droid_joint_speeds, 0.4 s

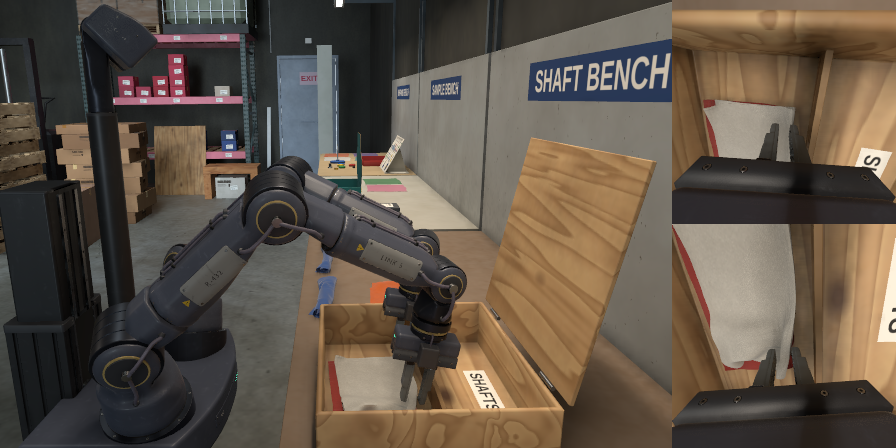R joints -16 50 -11 71 -10 74 -76, 538 -141 855, -19 0 -98, 98 0 -19, 22. L joints -34 59 -31 66 10 75 101, 542 49 855, -17 0 -99, 99 0 -17, 14. Torso joints 436. Base. Camera 403 -988 1374, 0 97 -23, 100 0 -1

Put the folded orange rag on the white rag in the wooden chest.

[-0.02, -0.13, 0.01, 0.03, 0.00, 0.14, 0.00, 0.80, -0.14, -0.20, -0.05, 0.17, -0.06, -0.06, 0.05, 0.87, 0.000, 0.000, 0.000, 0.000]
